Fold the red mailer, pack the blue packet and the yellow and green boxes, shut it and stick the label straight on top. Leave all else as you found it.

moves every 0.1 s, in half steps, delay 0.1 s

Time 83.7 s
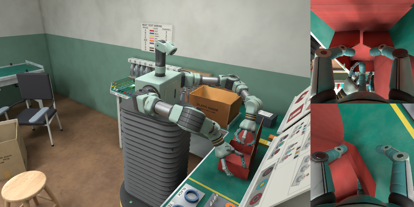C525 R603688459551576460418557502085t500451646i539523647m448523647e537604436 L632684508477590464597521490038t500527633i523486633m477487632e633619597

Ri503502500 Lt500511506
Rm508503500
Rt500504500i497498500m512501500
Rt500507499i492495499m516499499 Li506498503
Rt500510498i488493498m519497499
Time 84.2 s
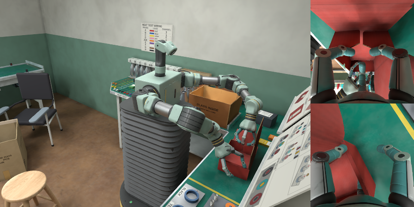C525 R603688459552576460418557502086t500451647i540523647m448522647e537604436 L632684508477590464597521490038t500527633i523486633m477487632e633619597

R502496506501512504500t500517497i482490496m527492497
R512488516505532506500t500520496i482490495m531490495
R517482522505552506500t500521496i484491495m532489494 Lt500511505
R516484523506566508500t500519492i489493492m526491493e576486570 Lt500510505
R506488523503572507500t500515492i492495489m518492491e575492571 Li507499503
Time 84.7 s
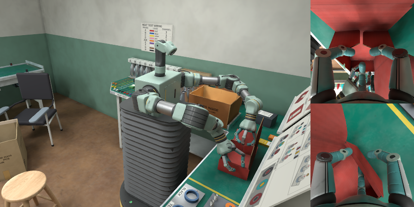C525 R605686461543577454419556517040t500467644i517510641m471513644e542603440 L632684508477590464597520490038t500527633i523486633m477487632e633619597

R494492518504578505500t500509491i498499486m507496490
R486498514505580503500t500501490i505503493m499501494
R480502511511580504500t500494495i516509502m493508494
R482508507525570506500t500488502i522513513m484514505
R487508503529550505500t500485509i517510512m483515507
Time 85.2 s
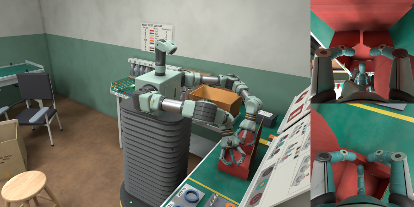C525 R603685464513581442437552558036t500475632i521512631m475510633e553603451 L632684508477590464597521490038t500527633i523486633m477487632e633618597

Rt500490508m486514508
Rm493510504
Rt500496503m498506503
R500500500t500498501m501502501
R500498500t500499500m503499501 L500498500500500500500
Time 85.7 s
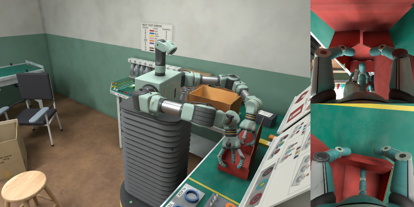C525 R601686464503587451447543573070t500461642i534520641m458527643e552607450 L632684508477590464597521490038t500527633i523487633m477487632e633618597

Rt500500499m504497500
Rm506496500
Rm506495499 Lt500508504i504499502
Rm507495499 Li502500501
Rm506495498 Lt500506503i501500501
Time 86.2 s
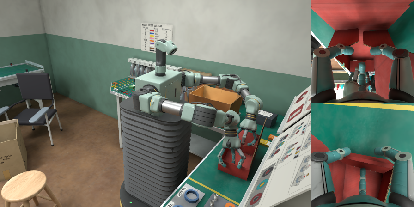C525 R602686465503587451447543573066t500461641i534520641m463523643e552607450 L632683508478590464597520490042t500530634i527485635m477487632e633617597

R498500497506504501500m506495498 L498512501i500501500
R498504497514510502500 L498522501498502504500t500505502i499501500
R498512494531514501500m504497499 L498526504i499501499
R498520494548516500500 L500524503499502506500t500505502i499501499
R501528492564514500500m503498500 Lt500505503
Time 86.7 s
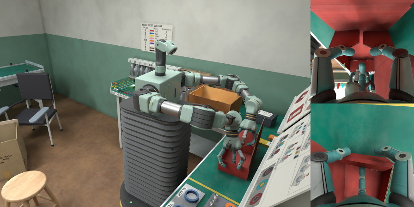C525 R601688465500593463452533581062t500461641i534520641m467518641e549610446 L632684508476590463597521489038t500528632i523486632m477487632e633619598

R505536493573508498500m502499500
R508534494564504497500 L497518500i502502502
R507524497543502496500m500501500
Rm500501501
R501504502509500498500m499501501 Lt500507505
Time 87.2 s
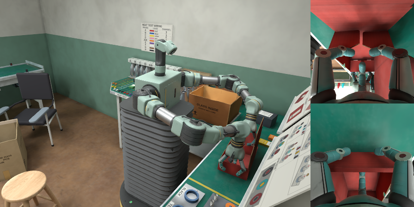C525 R602693465499600498455502589061t500461641i534520641m468518641e540620438 L632684508476590463597521489037t500526632i522486632m477487632e632619597

Li503502502
hold
Rm499501500
hold
Rt500502498i496498495m499501500 Lt500508505i504503501
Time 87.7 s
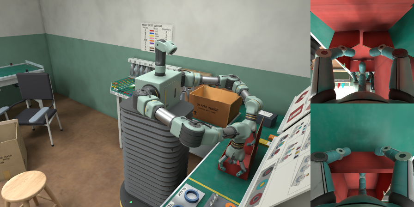C525 R602694465500600500455500589063t500461641i534520641m467519641e539621437 L632684508476590463597521489037t500526632i522486633m477487632e633619597

R499504498t500505494i495497494
R499510498i495497494
R499514498t500503496i496498496
R499516498i496498497 Li504502501
R499512498i496498498
